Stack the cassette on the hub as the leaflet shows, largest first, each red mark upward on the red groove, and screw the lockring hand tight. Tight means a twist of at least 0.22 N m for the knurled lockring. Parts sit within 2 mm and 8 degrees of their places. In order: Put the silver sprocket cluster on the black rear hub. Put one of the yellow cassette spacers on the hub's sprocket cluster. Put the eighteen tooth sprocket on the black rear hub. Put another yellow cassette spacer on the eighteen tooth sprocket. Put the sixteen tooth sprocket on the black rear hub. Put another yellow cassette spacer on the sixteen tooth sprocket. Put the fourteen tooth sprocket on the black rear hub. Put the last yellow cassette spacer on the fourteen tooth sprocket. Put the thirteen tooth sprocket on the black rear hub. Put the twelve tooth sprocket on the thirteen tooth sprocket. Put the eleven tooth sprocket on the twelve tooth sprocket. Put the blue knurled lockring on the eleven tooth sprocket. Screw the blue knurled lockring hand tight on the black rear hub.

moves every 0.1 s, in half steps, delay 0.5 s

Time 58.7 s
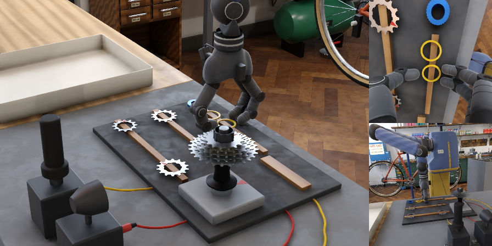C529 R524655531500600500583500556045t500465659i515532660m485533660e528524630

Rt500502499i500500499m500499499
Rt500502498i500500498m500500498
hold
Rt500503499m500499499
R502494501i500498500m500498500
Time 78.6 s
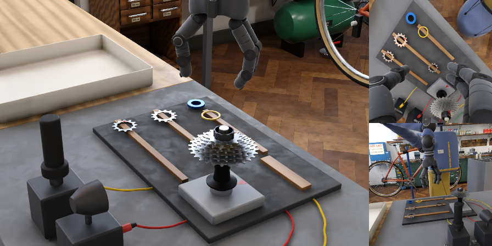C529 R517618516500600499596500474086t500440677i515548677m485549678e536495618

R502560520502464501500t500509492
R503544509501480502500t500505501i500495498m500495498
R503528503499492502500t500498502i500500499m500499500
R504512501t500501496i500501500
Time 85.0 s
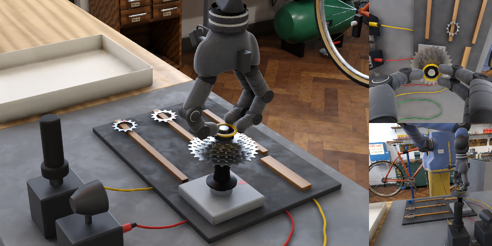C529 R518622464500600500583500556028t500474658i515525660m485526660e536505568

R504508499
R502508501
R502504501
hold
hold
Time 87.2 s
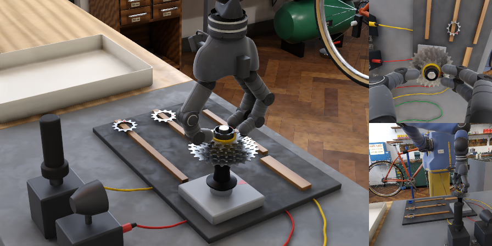C529 R517624464500600500583500556045t500466659i515533660m485533660e535506568

R502484499
hold
hold
Rt500499500m500501500
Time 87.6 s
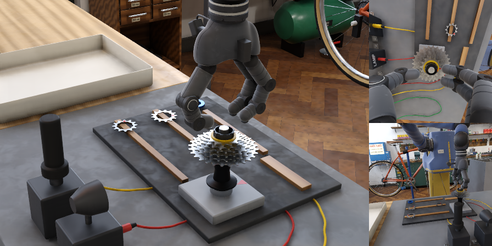C529 R517616464500600500583500556045t500466659i515533660m485533660e536503569

Rt500493507i500507507m500507507
Rt500476517i500525516m500525516
Rt500458519i500544518m500544518
Rt500453510i500547510m500546510
Rt500468501i500530502m500530502
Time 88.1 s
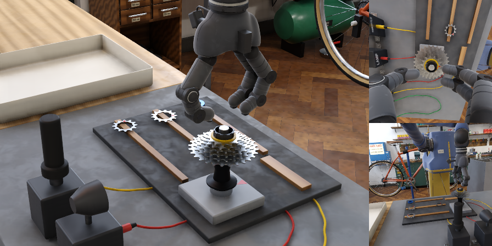C529 R517614464500600500583500556045t500466659i515533660m485533660e537501569

Rt500485497i500513498m500513498
Rm500504499
Rt500498499
R501494502t500504500i500496500m500496500
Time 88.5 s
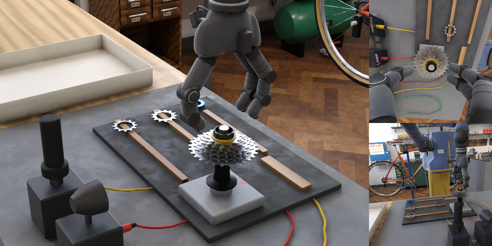C529 R517614464500600500583500556096t500441676i515559677m485559677e537501569

R498484512t500513500i500487500m500488500e502492507
R494476527i500488500m500488500
R485484556t500510500i500489500m500489500
R474500584500502500500t500506500i500489500m500489500
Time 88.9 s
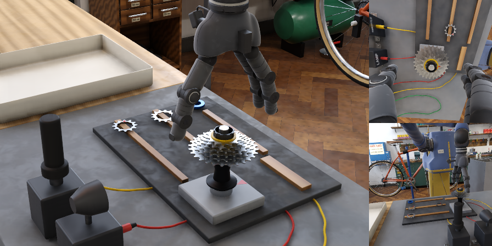C529 R517614464500600500583500556152t500409677i515589678m485590678e537501569

R467514601500504500500t500506500i500488500m500489500
R465524606t500506500i500489500m500489500e483516591
R467532607500502500500t500507500i500488500m500489500e485520590
R468538605500504500500t500507500i500488500m500489500e486526588
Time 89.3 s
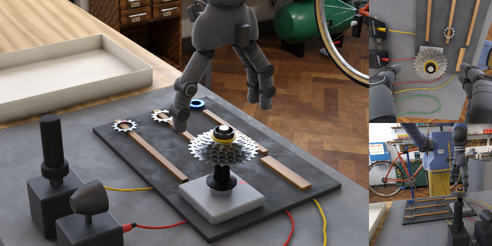C529 R516611467500600500583500556137t500420677i515578678m485579678e537499572

R468542603t500508500i500488500m500489500
R468546603502502501500t500509500i500488500m500488500
R467550601502504501500t500509500i500488500m500488500
R468554597t500509500i500488500m500488500e495538572
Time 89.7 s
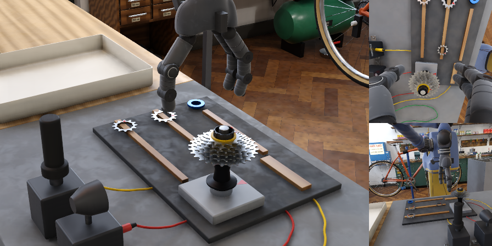C529 R509615488500600499584500555115t500428677i515565678m485566678e533501592

R473554588500504500500t500509500i500488500m500488500e497536564
R475554580t500509500i500488500m500488500e498536556
R483546564t500511500i500489500m500488500
R487538550502502501500t500512500i500495500m500494500
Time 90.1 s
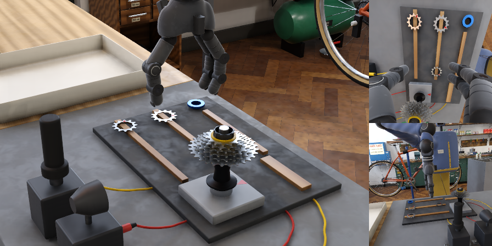C529 R501624511500600499585500553092t500437677i515551678m485553678e531507612

R491528535t500512500i500496500m500494500e496538528
R495518522t500513500e494544525
R498508512t500503499i500497499m500497499
Rt500508497i500493498m500493498
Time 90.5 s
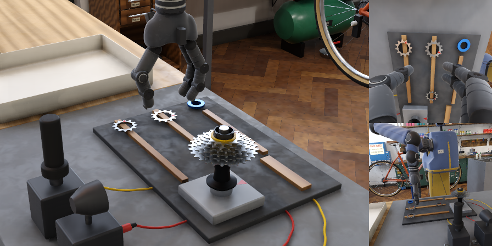C529 R494637531501600499586500551066t500448677i515536678m485538678e530514628

R502496499t500503499i500499499m500498499
Rt500509498i500496499m500495499
R502500501t500512497i500493498m500493498
R502512501t500499501i500502501m500502501
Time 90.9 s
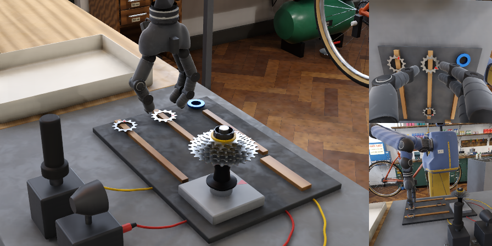C529 R491645540501600500587500550044t500463677i515529678m485530678e530521635

R504524501t500495503i500505502m500506502
R502522499t500494503m500507502
R502512499t500498501
R504504499
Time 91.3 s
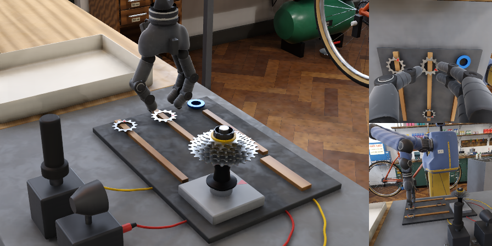C529 R491645540500600500587500550033t500470675i515526677m485525677e530522635

Ri500501500
R504500501
hold
Rt500504500i500496500m500496500
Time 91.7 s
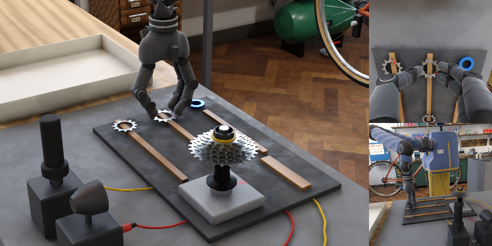C529 R491649540501600500587499550035t500470677i515527678m485527678e529524634

Rt500505500i500495500m500495500
Rt500505500m500495500
R504498501t500505500i500494500m500494500
R502498501t500504499i500496499m500496499
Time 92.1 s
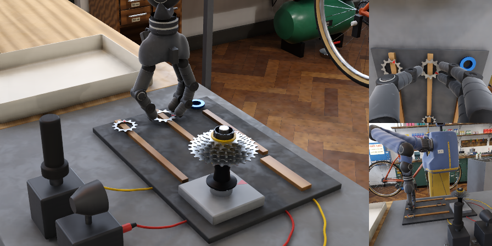C529 R491650540500600500587500550036t500470677i515528678m485529678e529525634

R502494501t500508497i500493498m500494498
R504490501t500512496i500491497m500491497
R504480499i500491497m500491497
R504472499t500512496
R504462499
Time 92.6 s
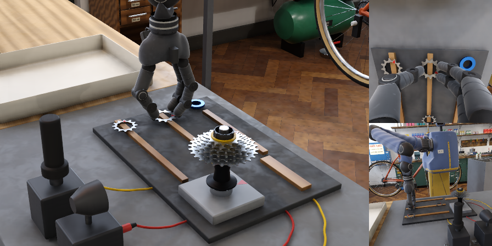C529 R491650540500600500587500550029t500474677i515526679m485525679e529525634

R502460499
R502472499
hold
hold
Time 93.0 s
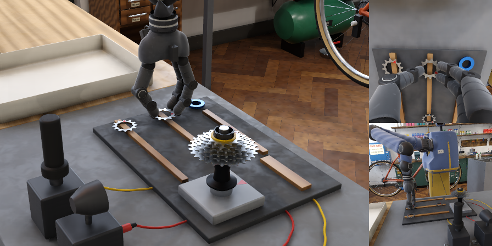C529 R491648540500600500587500550029t500474677i515525678m485525678e529524635

hold
hold
R505480489500496500500
R512462474500492500500e500480479
